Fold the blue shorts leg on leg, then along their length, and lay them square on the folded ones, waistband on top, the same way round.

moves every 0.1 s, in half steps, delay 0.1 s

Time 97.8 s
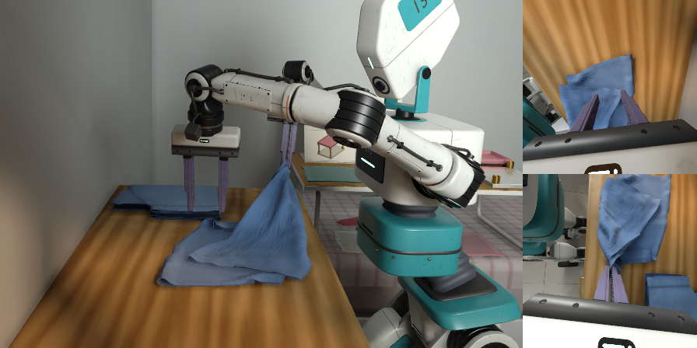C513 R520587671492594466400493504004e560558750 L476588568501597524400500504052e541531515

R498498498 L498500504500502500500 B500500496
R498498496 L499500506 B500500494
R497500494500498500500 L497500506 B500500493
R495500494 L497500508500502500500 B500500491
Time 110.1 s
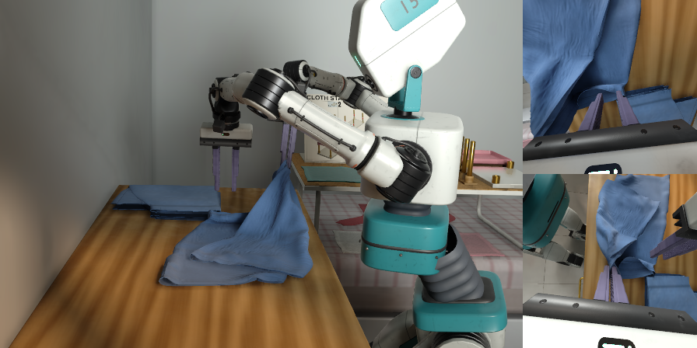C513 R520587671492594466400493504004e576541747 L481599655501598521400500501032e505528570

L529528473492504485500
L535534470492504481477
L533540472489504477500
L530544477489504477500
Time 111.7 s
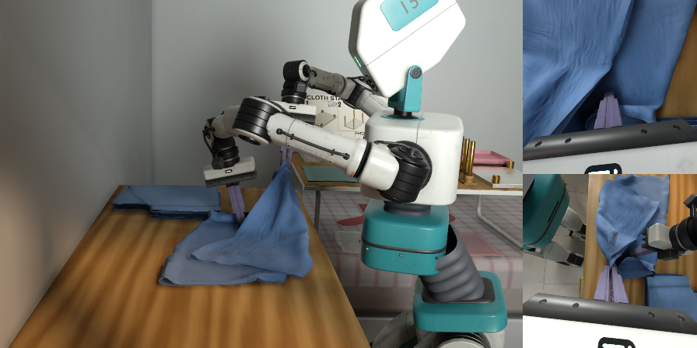C513 R520587671492594466400493504004e576541747 L493623654525596509403524504000e500543578

L499500544e511506547
L499500544e513504549
L497500545
L496502541
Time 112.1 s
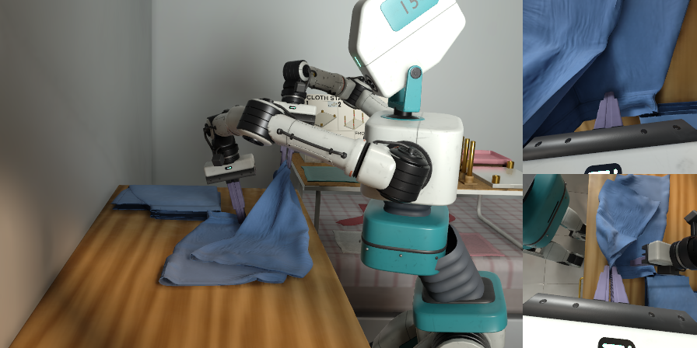C513 R520587671492594466400493504004e576541747 L493623664525596509403525504000e502545588

L498502534
L497502528
L500504518
L499504508
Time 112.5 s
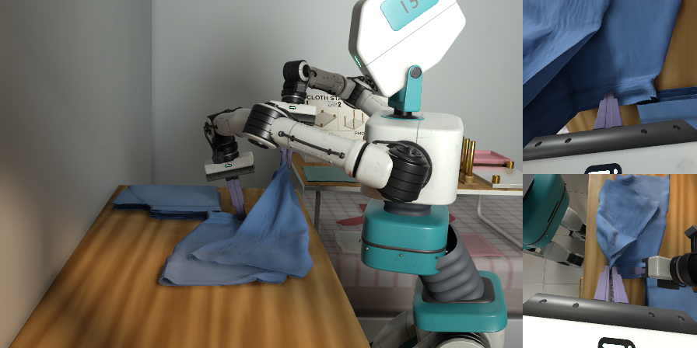C513 R520587671492594466400493504004e576541747 L492623671525596509403525504000e505548597

hold
hold
L500502500
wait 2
L500488502
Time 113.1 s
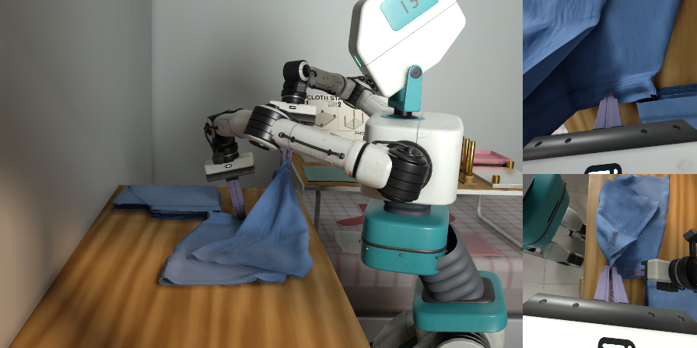C513 R520587671492594466400493504004e576541747 L492624672525596509403524504000e505549598

L498472500
L489452491504500504500
L477438476507498507500
L471434455509498513500e490440427
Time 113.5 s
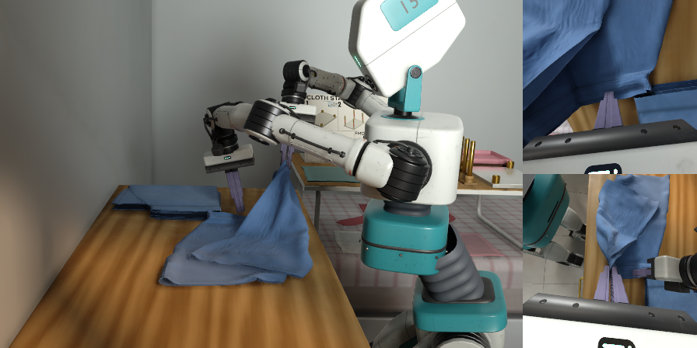C513 R520587671492594466400493504004e576541747 L489614670522597512402521504000e505543593

L467438435510498517500
L470442423510500517500
L477448416508500515500
L487460415505500512500
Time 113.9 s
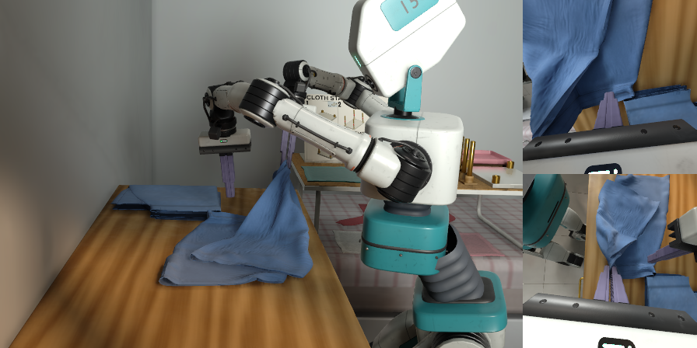C513 R520587671492594466400493504004e576541747 L483601654509598520400508505000e503531570

L496472422501500508500e513470416
L499486452498500504500
hold
L500500500
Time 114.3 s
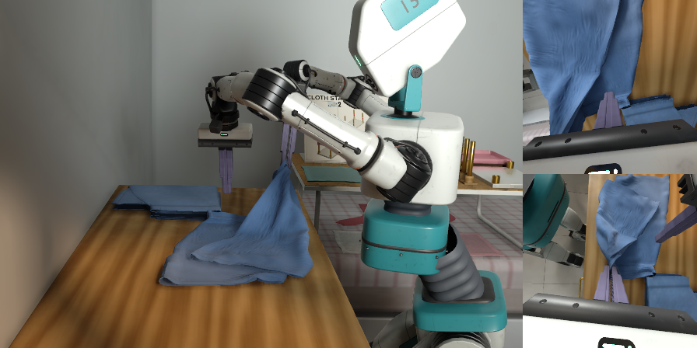C513 R520587671492594466400493504004e576541747 L482597643504598521400503505000e505527559

hold
L502500500500500500500
hold
L500500496500500500510
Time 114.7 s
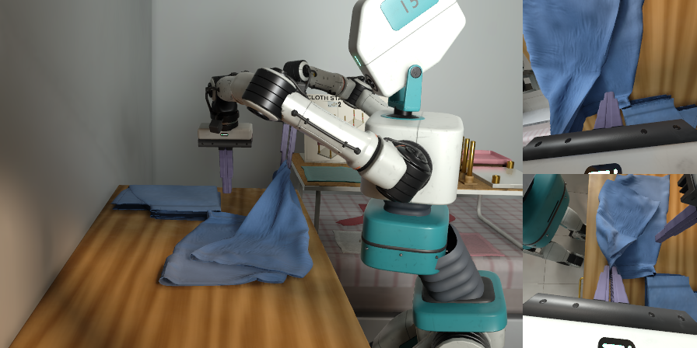C513 R520587671492594466400493504004e576541747 L483597643505598521400504505000e505527559

L496500480500502500508
L492502461500504502516
L488502441498508502500
L487504431498510502527
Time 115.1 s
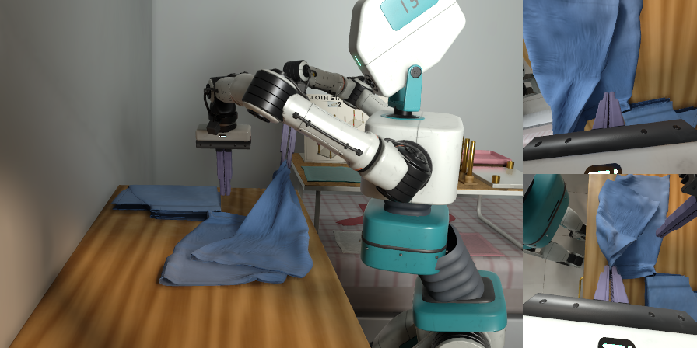C513 R520587671492594466400493504004e576541747 L481597635504598520400503508006e506528552

L484508423498510502500
L483510419498510502534e513510436
L483512419498512502500e516510440
L486516421498512502506
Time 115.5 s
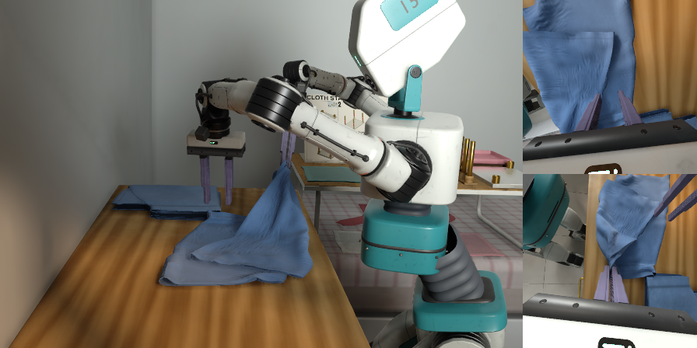C513 R520587671492594466400493504004e576541747 L477599618504598520401500516040e508531537

L486522427498512502500
L485526435498512500505
L488530445496510500500
L489530453496508500503
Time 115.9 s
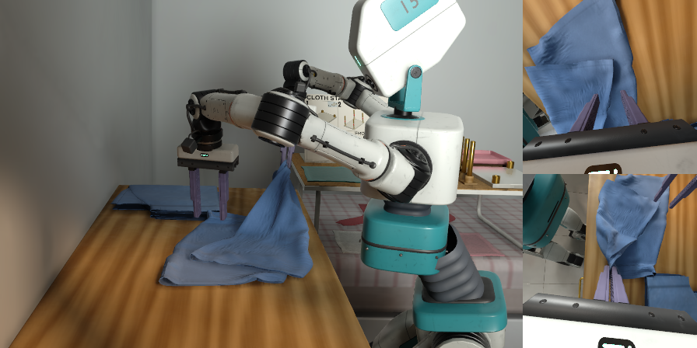C513 R520587671492594466400493504004e576541747 L475604605504598518403500524051e510535529

L492526463498506500500
L493522473498506500500
L497514486
hold
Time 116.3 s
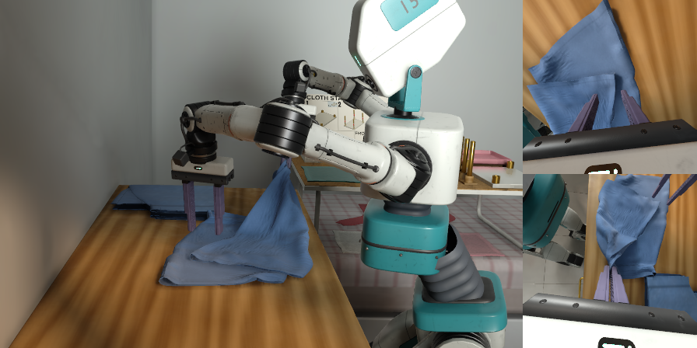C513 R520587671492594466400493504004e576541747 L473610597505598517404500529054e511539524

hold
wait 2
L500508500e502496500
L500518500
L500526502
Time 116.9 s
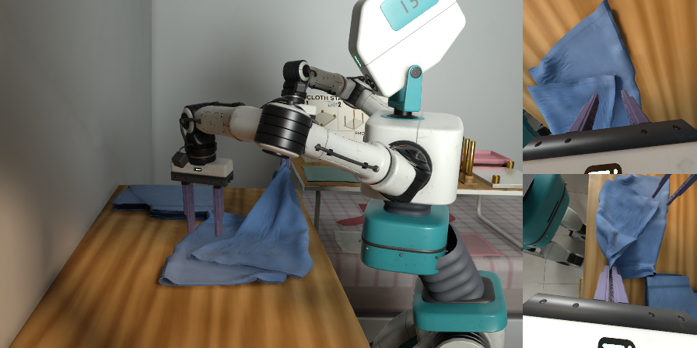C513 R520587671492594466400493504004e576541747 L473611597505599516404500529054e511539524

L500534500
L500534500
L500532500
L500528500
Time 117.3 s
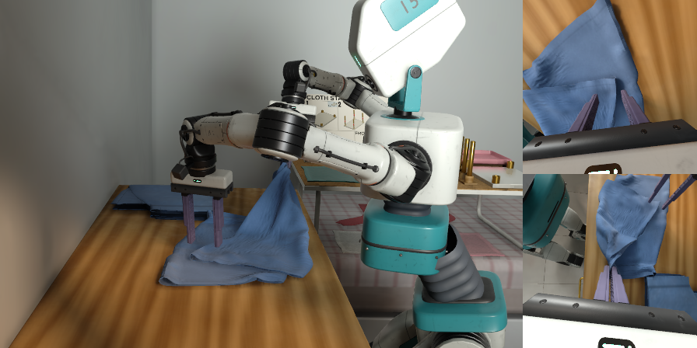C513 R520587671492594466400493504004e576541747 L473617597505599516404500529054e510541524

L500524500
hold
hold
L500500500
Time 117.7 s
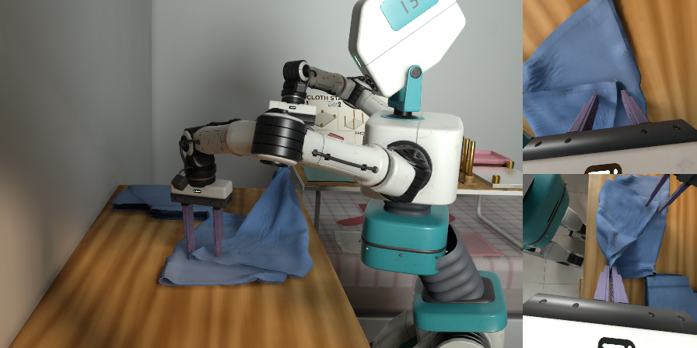C513 R520587671492594466400493504004e576541747 L473622597505599516404500529054e510543524

hold
L500500500500500500493
L502500500
L504500500500500500486
L504500500
L504500498500500500487
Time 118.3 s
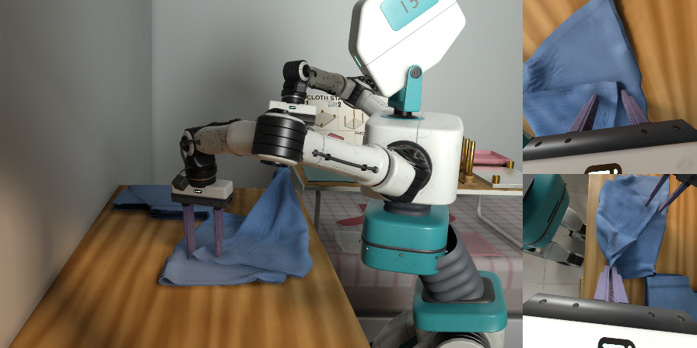C513 R520587671492594466400493504004e576541747 L473622597505599516404500529040e510543524

L504500498
L504500500500500500492
L504500500
L504500500500500500493
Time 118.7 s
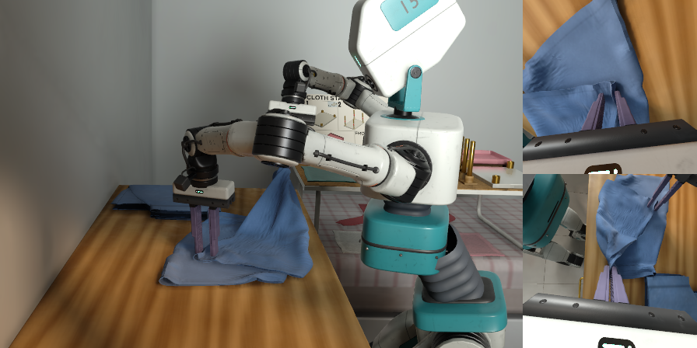C513 R520587671492594466400493504004e576541747 L474622597505599516404500529025e510543523

L504500498
L506500497500500500493
L506500499
L504500500500500500494
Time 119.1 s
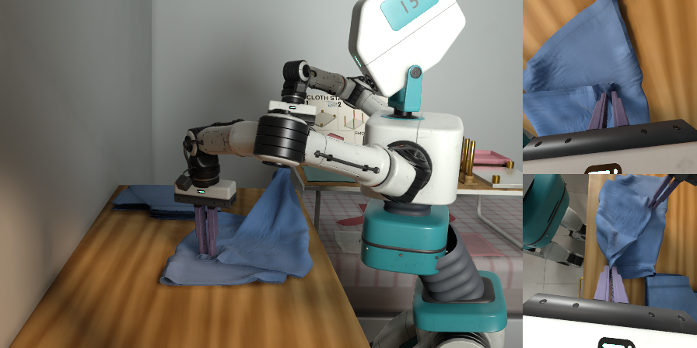C513 R520587671492594466400493504004e576541747 L475622597505599516404500529012e511543522

L504500500500500500494
L504500498
L504500500
L502502500
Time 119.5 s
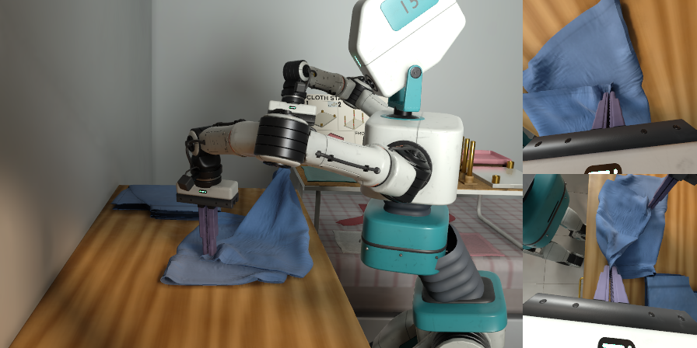C513 R520587671492594466400493504004e576541747 L476622596504599516404500529002e511543522

hold
hold
hold
L504484498502498498500
L508468495e509488493
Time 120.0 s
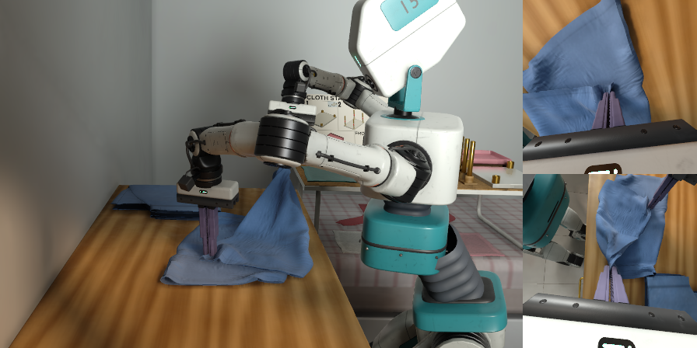C513 R520587671492594466400493504004e576541747 L476622596505598517404500529002e511543522

L507460493502498500500e515482488
L509458493502496500500
L513454489502496500500
L515450486502496500500
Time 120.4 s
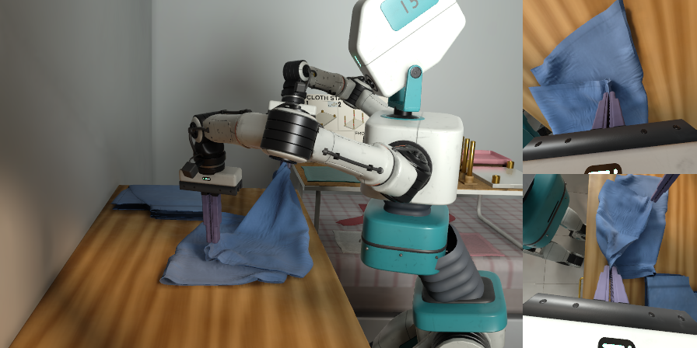C513 R520587671492594466400493504004e576541747 L479611594505598519403500526002e515540518

L516446484502496498500
L516450484502496498500
L511468491
L504490498502498500500
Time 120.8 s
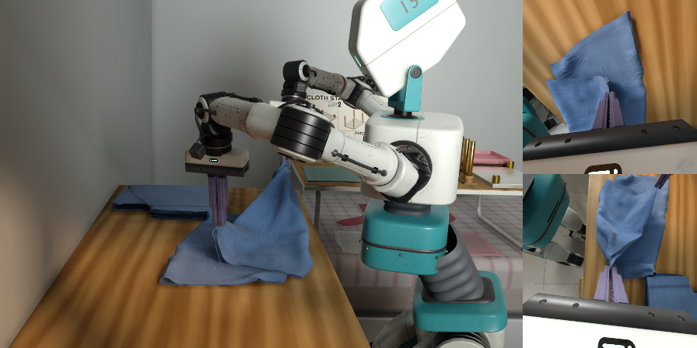C513 R520587671492594466400493504004e576541747 L482602591505598520403500523002e518538515

L500500500
hold
hold
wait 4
L511474487502498500500
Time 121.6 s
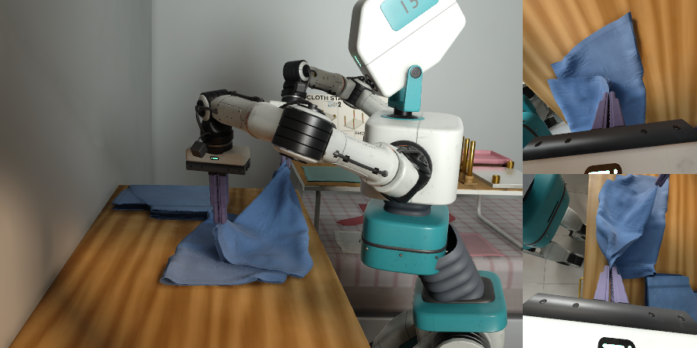C513 R520587671492594466400493504004e576541747 L482601591505598521403500523002e519539514

L523446473506494499500
L530434465508490499500e542498461
L532438460508490497500
L532440460506492497500
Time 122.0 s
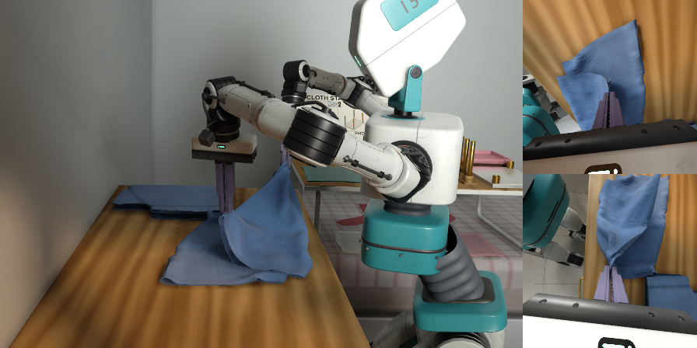C513 R520587671492594466400493504004e576541747 L486592586504597525402499518002e525539508

L532444462506492497500
L529452467506492497500
L525460469506492497500
L523464473506492495500
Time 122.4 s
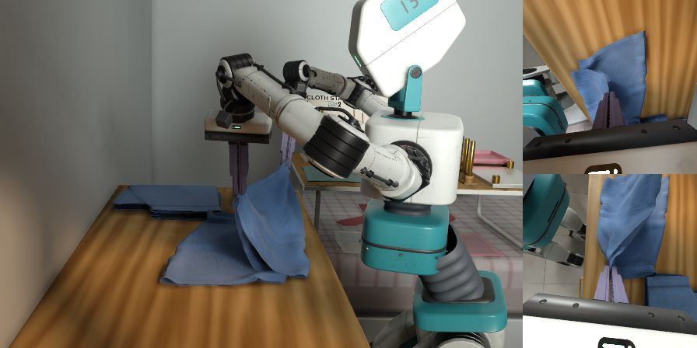C513 R520587671492594466400493504004e576541747 L493580578503595530401500512002e533541501

L520468478503494494500
L516472480503494494500
L516474482504494496500
L516478484504494496500
